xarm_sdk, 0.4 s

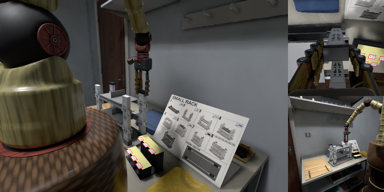R 486 279 307, 1 0 -100, 12 -99 0, 48. Base. Camera 40 -359 514, 55 78 -29, 82 -58 1
arm.set_servo_cartesian([485.6, 279.5, 306.7, -179.9, -0.6, 7.0])
arm.set_gripper_position(307)
base.move(0.0, 0.0, 0.0)

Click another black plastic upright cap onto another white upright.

arm.set_servo_cartesian([484.9, 279.0, 301.5, -180.2, 0.0, 7.0])
arm.set_gripper_position(405)
base.move(0.0, -0.1, 0.0)
